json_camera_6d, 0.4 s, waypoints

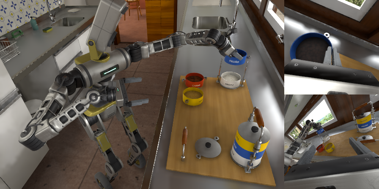R 0 -20 907, 96 -13 23, 24 78 -57, 110. L 536 -205 1147, 82 47 34, -1 60 -80, 4. Base. Camera 791, -7 -80 -60
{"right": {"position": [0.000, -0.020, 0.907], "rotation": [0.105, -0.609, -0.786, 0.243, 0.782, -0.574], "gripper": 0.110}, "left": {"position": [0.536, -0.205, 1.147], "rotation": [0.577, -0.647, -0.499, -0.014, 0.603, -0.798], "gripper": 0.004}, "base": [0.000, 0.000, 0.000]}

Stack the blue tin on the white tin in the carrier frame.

{"right": {"position": [-0.001, -0.020, 0.907], "rotation": [0.105, -0.609, -0.786, 0.243, 0.782, -0.574], "gripper": 0.110}, "left": {"position": [0.541, -0.161, 1.180], "rotation": [0.581, -0.642, -0.501, -0.012, 0.609, -0.793], "gripper": 0.000}, "base": [0.000, 0.000, 0.000]}
